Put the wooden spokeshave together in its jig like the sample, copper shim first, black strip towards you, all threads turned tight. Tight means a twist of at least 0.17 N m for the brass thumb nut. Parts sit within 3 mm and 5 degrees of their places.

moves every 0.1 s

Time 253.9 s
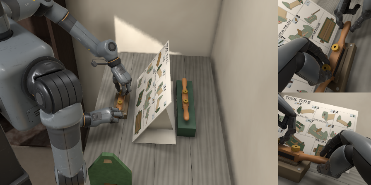C544 R476750476553572545583444492021t517528624i525563625m506566625r487541565e448702375 L480746513500600501438499579013t517469623i525439624m506440624r486458556e398643536

L500501499498556500500t501487497
L500501499499557501500t501486496
L500501499500557501500t502484495i499508498m500506498
L500501499500556501500
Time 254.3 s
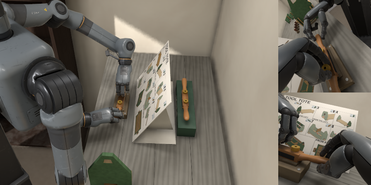C544 R476750476553572545583444491021t517528624i525563625m506566625r487541565e448702375 L480746513501600500517500599013t517469623i525439624m506440624r486457556e415650525

L501500499500542501500
L501500498500520501500
Lt501486496i499507498m500505498
hold
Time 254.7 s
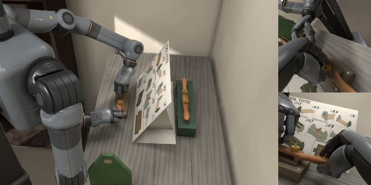C544 R476750476553572545583444492021t517528624i525563625m506566625r487541565e448702375 L480746513500600500544500590013t518469623i525439625m506440624r486457556e423654515

Lt500488497i500506498m500504498
Lt500494499i500503499m500502499
L500500499t500499500i500499500m500499500
L499499500500498500500t500500499
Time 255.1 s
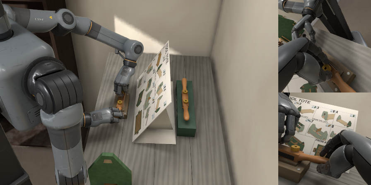C544 R476750476553572545583444492021t517528624i525563625m506566625r487541565e448702375 L480746513500600500543500590016t518471624i525438625m506439624r486457556e423654515

L499498500500496500500t500501499i500498500m500498500
L499498500500492500500t500501500i500498500m500498500
L500497500500486500500t500502500i500496500m500497500
L500497499500476500500t500506500i501492500m500492500r500501504
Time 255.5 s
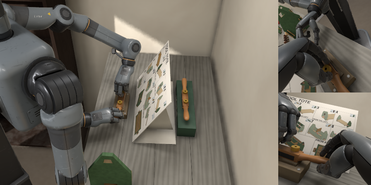C544 R476750476553572545583444492021t517528624i525563625m506566625r487541565e448702375 L480745513499600500527500596021t517474623i525435625m506436624r486457556e420652519

L500498499500466500500t500507500r500503506
L500499500500456499500t500504500r500502508
L500500500500447499500t499500500
L500500500500442500500r500500504e456484528
